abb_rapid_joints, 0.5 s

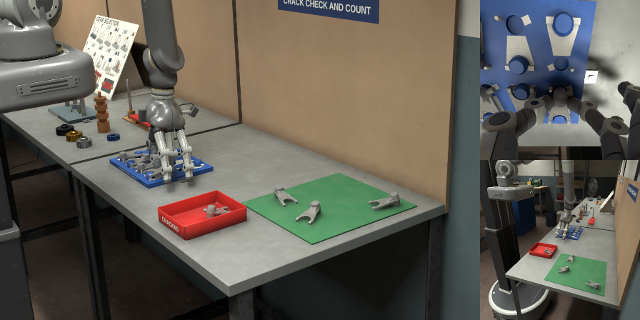R joints -26 55 3 118 -6 16 115, 393 199 37, -13 -3 -99, 3 -100 3, 19, tips 0 -22 175, 30 95 176, 0 20 178, -30 95 177. Torso joints 944. Base. Camera -252 -1370 652, 46 82 -34, 86 -50 -5
MoveAbsJ [-26.1,55.4,3.3,118.2,-6.5,16.2,115.0], vmax, fine, tool0;
g_MoveTo 19.0;
Set_thumb [0.0,-22.0,175.3];
Set_index [30.3,94.6,175.8];
Set_middle [0.0,20.2,177.8];
Set_ring [-30.3,94.7,176.5];
Set_torso [944.0];
Set_base [0.0,0.0,0.0];

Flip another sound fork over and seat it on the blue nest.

MoveAbsJ [-26.2,55.5,3.2,118.2,-6.5,16.1,115.1], vmax, fine, tool0;
g_MoveTo 26.3;
Set_thumb [0.0,-25.7,175.4];
Set_index [30.3,96.6,174.8];
Set_middle [0.0,23.1,178.1];
Set_ring [-30.3,96.6,175.5];
